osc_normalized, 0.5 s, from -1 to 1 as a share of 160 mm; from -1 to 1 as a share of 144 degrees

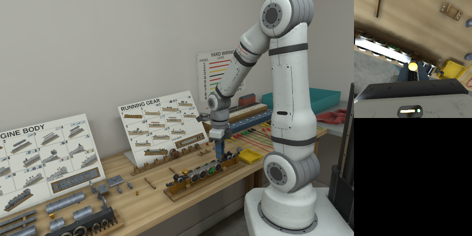R 239 -250 945, 0 0 -100, -40 -92 0, 24. Base. Camera 289 590 1403, 13 -94 -33, -99 -11 -9

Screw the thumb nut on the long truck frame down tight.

[0.001, 0.002, 0.005, 0.000, 0.001, -0.447, 1.00, 0.000, 0.000, 0.000]
